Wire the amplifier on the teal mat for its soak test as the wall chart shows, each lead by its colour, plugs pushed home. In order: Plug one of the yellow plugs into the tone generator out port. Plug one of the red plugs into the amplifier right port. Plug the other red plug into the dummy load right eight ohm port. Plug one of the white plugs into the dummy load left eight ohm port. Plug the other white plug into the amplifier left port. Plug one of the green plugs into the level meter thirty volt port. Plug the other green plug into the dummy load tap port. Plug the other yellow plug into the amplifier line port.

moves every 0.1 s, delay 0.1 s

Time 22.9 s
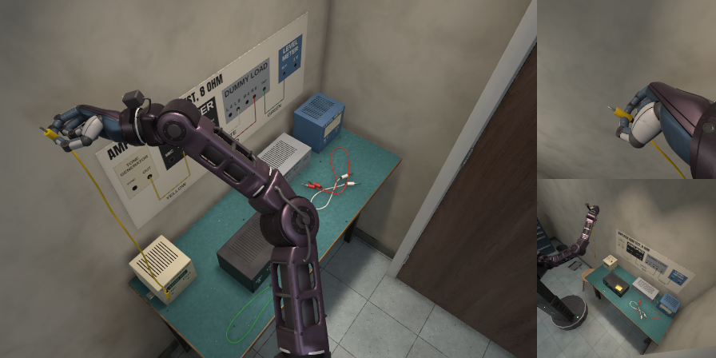C551 R412604353422510438437499578001t515529590i516547591m505537553r491536547l482535543e507646340

hold
hold
hold
hold
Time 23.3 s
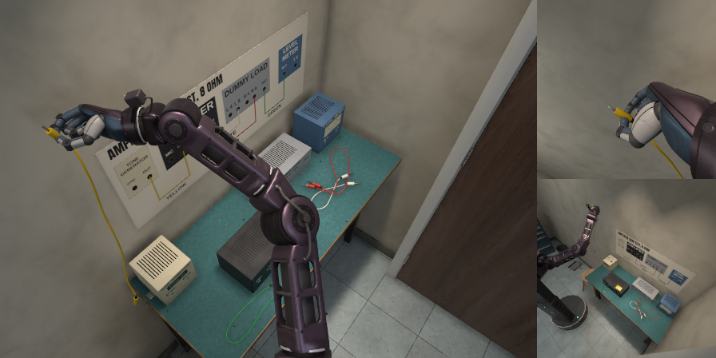C551 R412605355422509438437499578001t515529590i516547591m505537553r491536547l482535543e507646340

hold
hold
hold
R500499498
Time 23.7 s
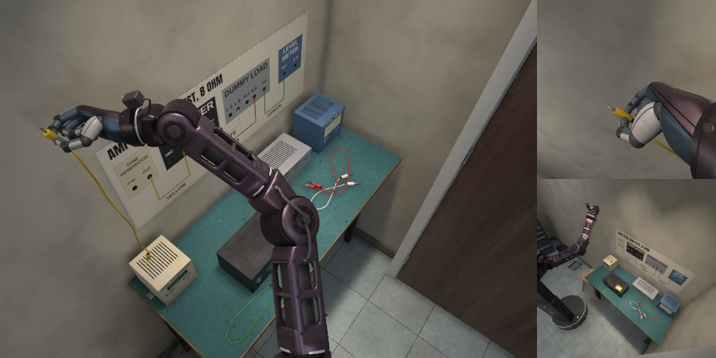C551 R412604354422510438437499578001t515529590i516547591m505537553r491536547l482535543e507646340

R500499497
hold
R503502498500501499500
R506505498499503498500
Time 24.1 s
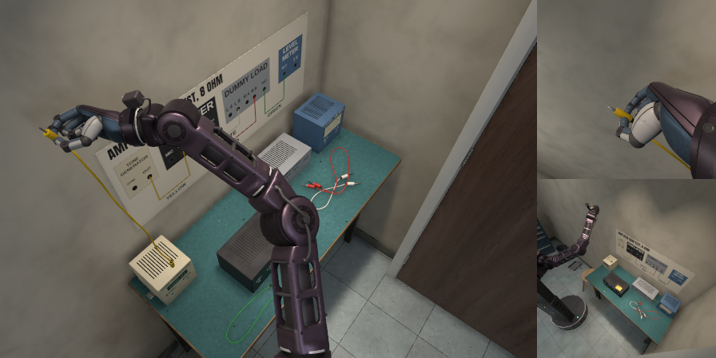C551 R412604353422510438437499578001t515529590i516547591m505537553r491536547l482535543e507646340

R511511499498506495500
R516515498497508493500
R518519498497510492500
R518520498496511491500
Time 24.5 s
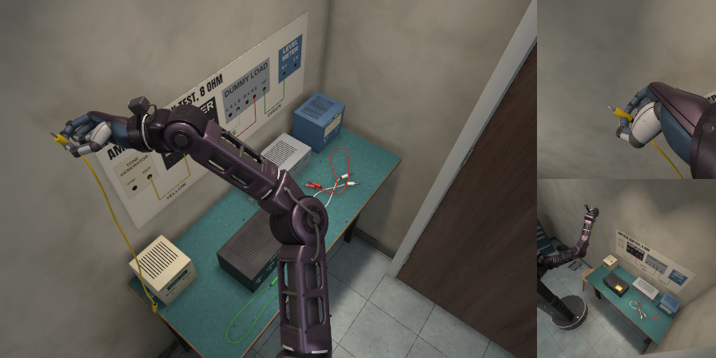C551 R416608354419513443443505582001t515529590i516547591m505537553r491536547l482535543e513647341

R517522498495511490500
R516522498495511490500
R516522499495510491500
R516522499495511491500
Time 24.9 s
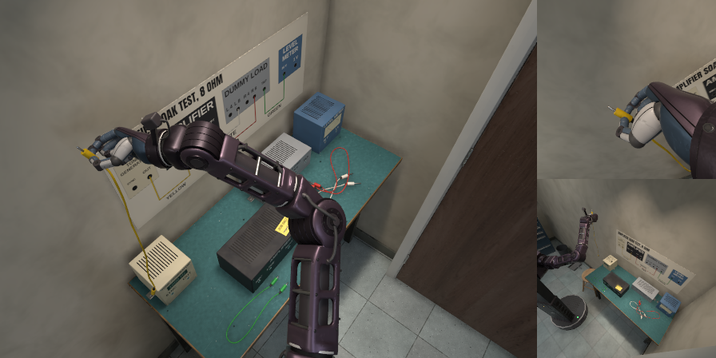C551 R424618354412521457460518590001t515529590i516547591m505537553r491536547l482535543e522651343

R516522498494511491500
R516522498494511491500
R516523498493510492500
R515525499493510492500e512509501
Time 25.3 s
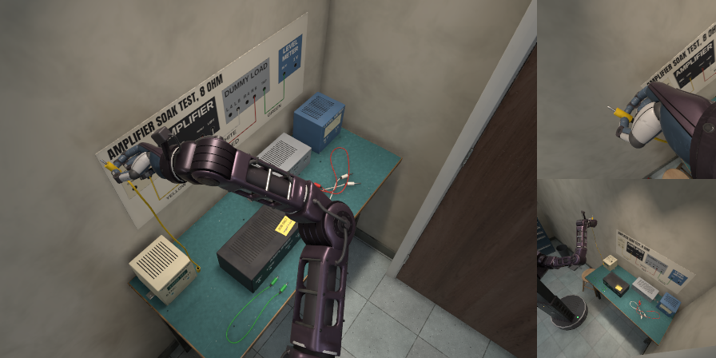C551 R430628355409528468477529593001t515529590i516547591m505537553r491536547l482535543e526655344

R513531499494508493500e514511501
R510539499496506495500e515518503
R505548498498504497500e516525504
R501553499e519523501
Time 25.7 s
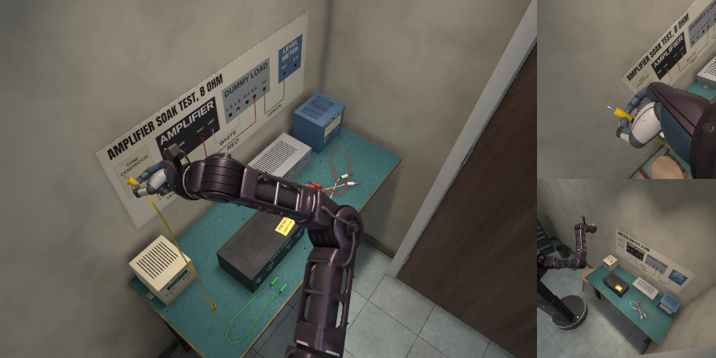C551 R436642355409532476489538592001t515529590i516547591m505537553r491536547l482535543e532662345

R500557499e525516496
R503561500e529508491
R510559505e532500486
R519555511
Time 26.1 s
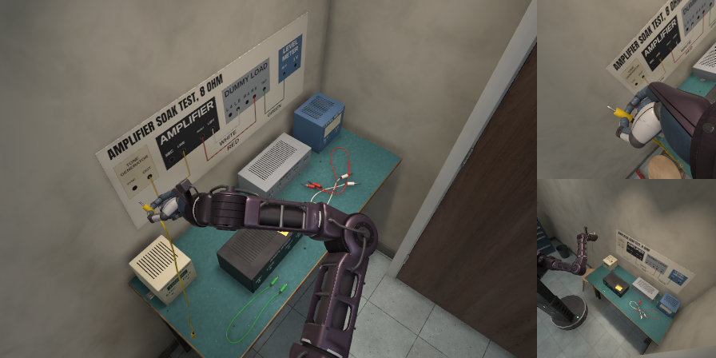C551 R436665356408532476490538592001t515529590i516547591m505537553r491536547l482535543e543666341

R527551517499501497500
R533548522498502495500
R534547524498503492500
R534547524497505489500
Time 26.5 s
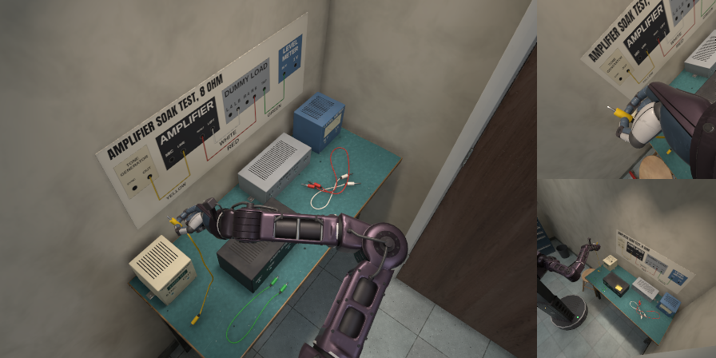C551 R448685363409535477493539592001t515529590i516547591m505537553r491536547l482535543e555665334

R532548523496506486500
R531548522495507485500
R531548522495507485500
R531548522496508484500
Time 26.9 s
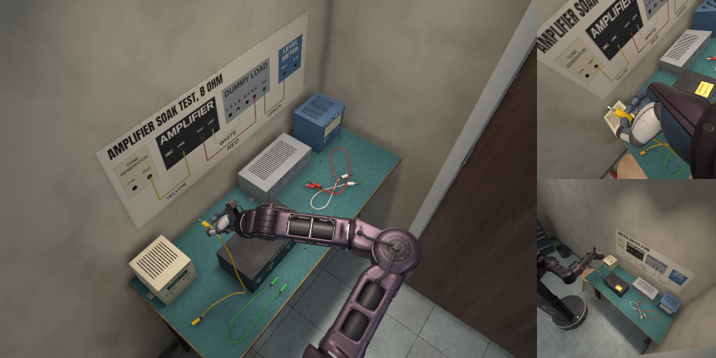C551 R460703372414548481505544590001t515529590i516547591m505537553r491536547l482535543e557663332

R527548519496508484500
R520550515496507485500
R507551507496506486500
R494552498496506487500e475517521
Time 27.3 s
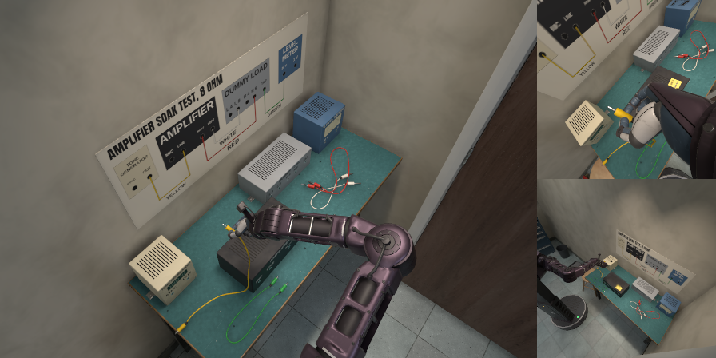C551 R472725381425565486525547585001t515529590i516547591m505537553r491536547l482535543e552663336

R482554490496506488500
R475554486497506489500
R473556484497506488500
R472556483497506488500
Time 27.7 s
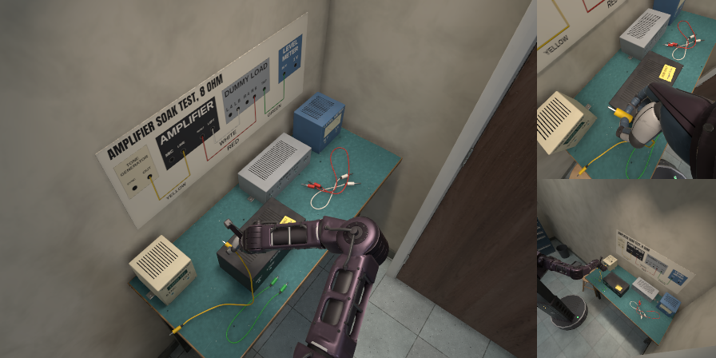C551 R467745378434574488537546580001t515529590i516547591m505537553r491536547l482535543e542671343

R472556483497505489500
R473556483497505489500
R474555484497506489500
R473556483497506489500
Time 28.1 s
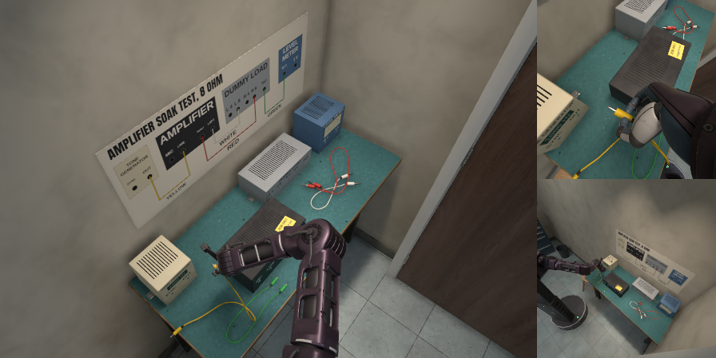C551 R456768372446583488550543575001t515529590i516547591m505537553r491536547l482535543e524685350

R475554487498505491500
R478552491498503492500
R484543496499502495500
R491532499e475521491
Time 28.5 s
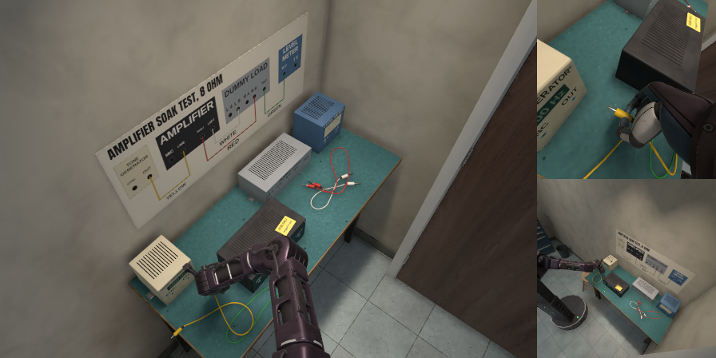C551 R446791367457589488561539570001t515529590i516547591m505537553r491536547l482535543e504702348

R496518500
hold
hold
hold
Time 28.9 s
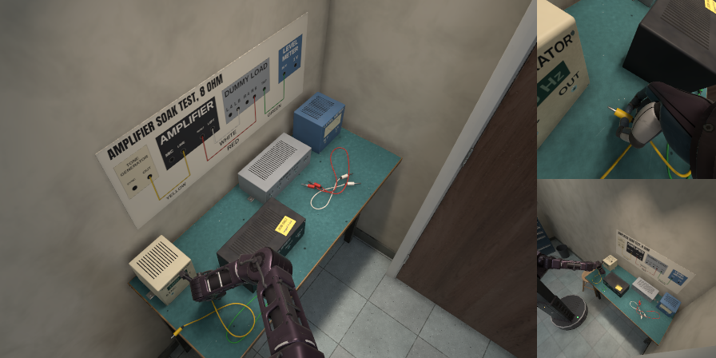C551 R444800367458590488562538569001t515529590i516547591m505537553r491536547l482535543e497708346

hold
hold
hold
hold
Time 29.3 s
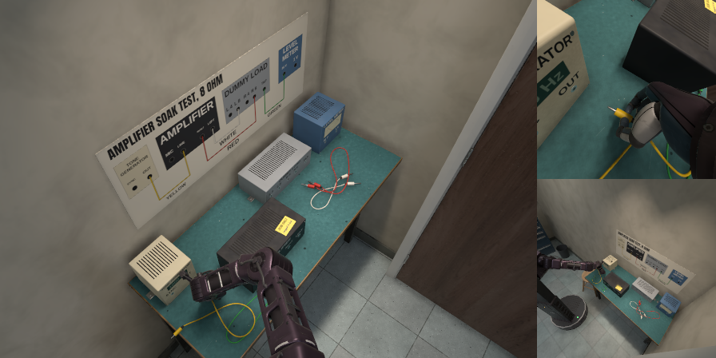C551 R444800367458590488562538569001t515529590i516547591m505537553r491536547l482535543e497708346

hold
R500499500
R497499502500501500500
R493499504
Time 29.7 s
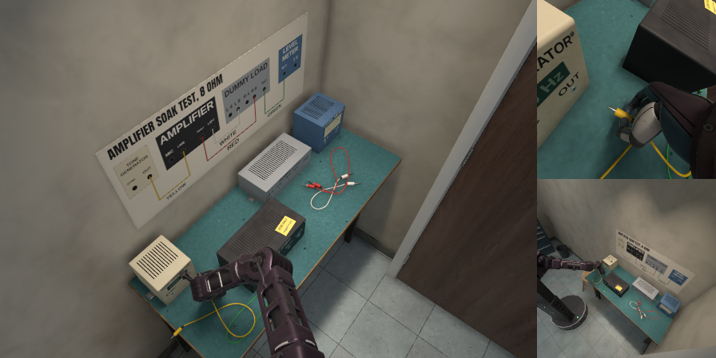C551 R444800368458590488562538569001t515529590i516547591m505537553r491536547l482535543e497708346

R488499507500502499500
R485499510500503499500
R482499511500503499500
R482499512500503500500
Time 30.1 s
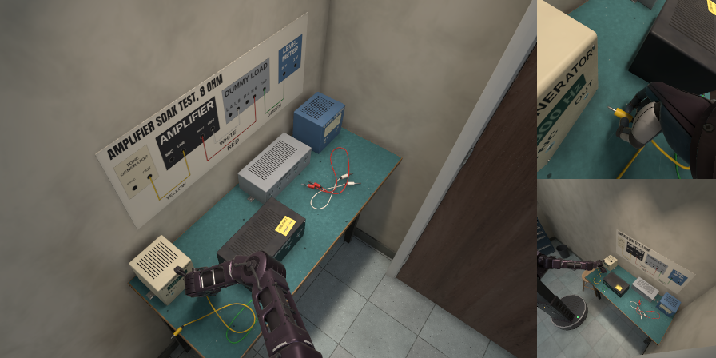C551 R438800372459591489565537566001t515529590i516547591m505537553r491536547l482535543e491710343

R486499509500503500500
R491499506
R494499504
R495499504
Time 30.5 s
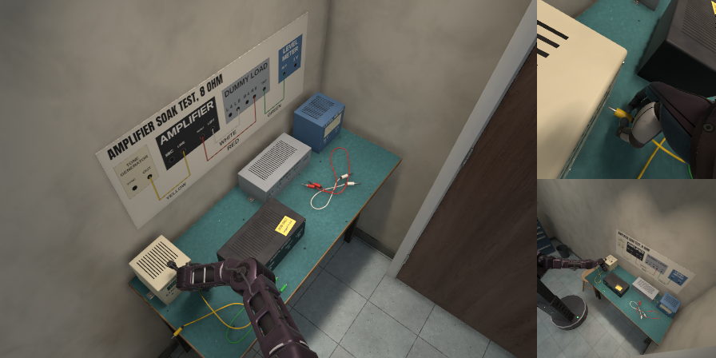C551 R433800375459591490566537565001t515529590i516547591m505537553r491536547l482535543e487712341

R495499504
R495499503
R497499501
hold
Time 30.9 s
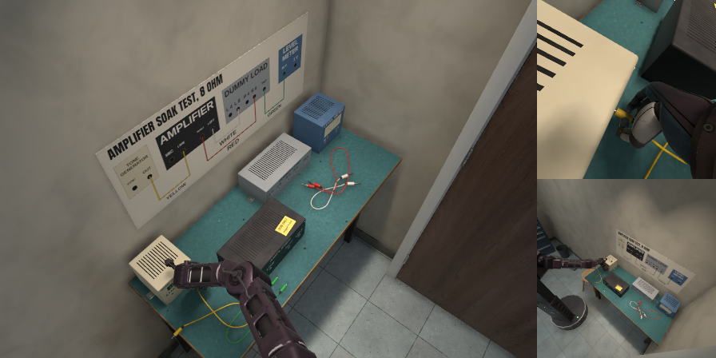C551 R432800376459591490566537565000t514529590i516547591m505537553r491536547l482535543e484714339

hold
hold
R496499502t504517491i504483487
R493499503t504518490i505482486
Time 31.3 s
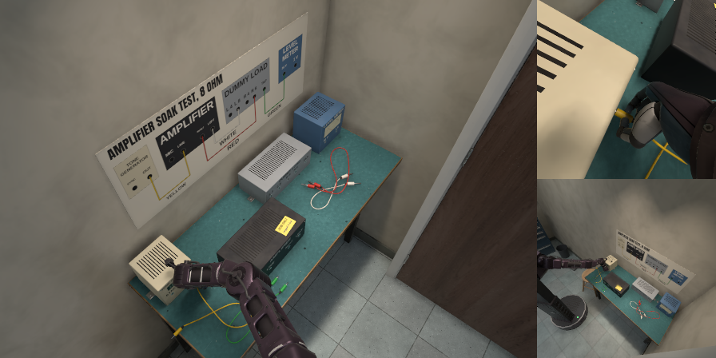C551 R432800377459591490566537565000t514529590i516547591m505537553r491536547l482535543e484714339

R490499505
R490499505
R489499507
R488499507
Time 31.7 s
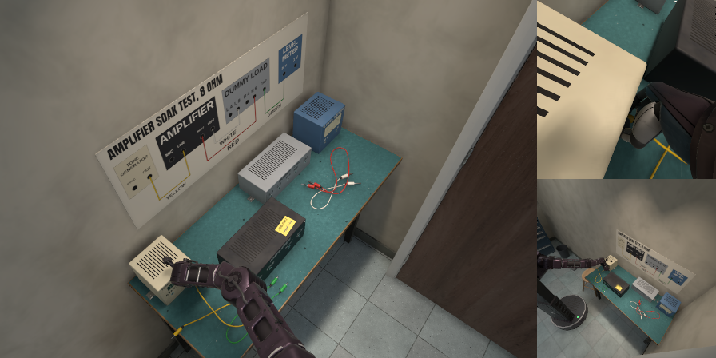C551 R429800379459591490567537565000t513530589i515547591m505537553r491536547l482535543e480716336

hold
R492499503t506518489i504482487
hold
hold
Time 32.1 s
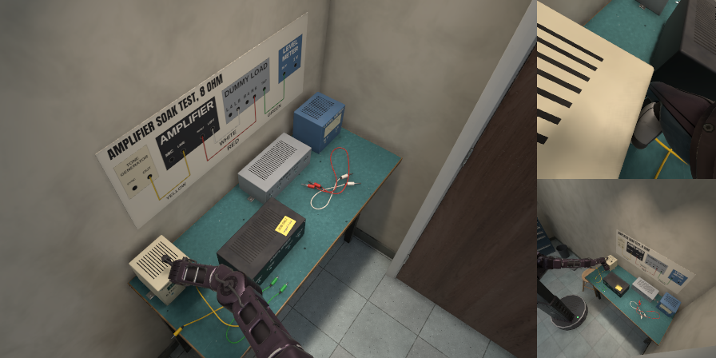C551 R429800379459591490567537565000t510530589i515548591m505537553r491536547l482535543e478717335

hold
R494499501t504509495i502490494
R495499500t501500500i500499500
R496499499t500497500i499502500
R497500498t500495502i499503500
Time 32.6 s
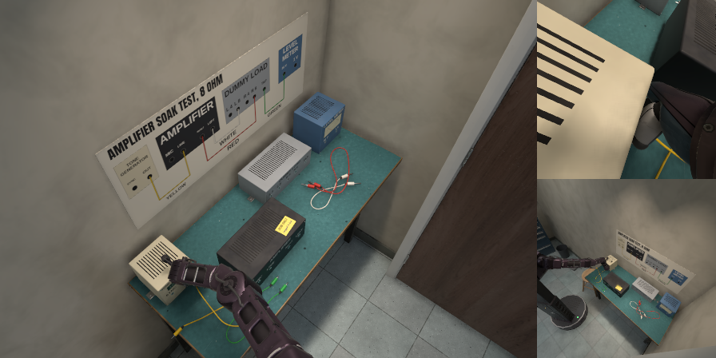C551 R428800380459590490567537565001t509530588i515549592m505537553r491536547l482535543e478716336

R500500496t501492501i499508499m500499502r500500501l500500501
Rt503493502i499508499m500500505r501497503l500498504
R504495497t504496500i499507499m500499506r500498505l500499503
R504492497i500502500m500499506r500499503l501499505
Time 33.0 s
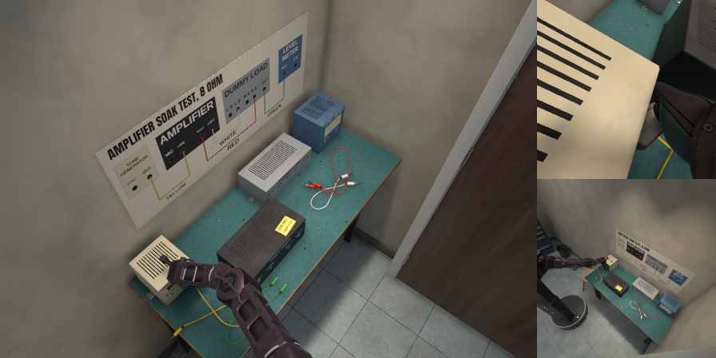C551 R427800379459591490566537565012t511522590i514557591m505537556r492534549l482534545e479716337

R505485497t502500500i500499501m500500505r500500502
R506479496r500500502l501499503
R508473494l500499502
R510473493r500500502l500500501
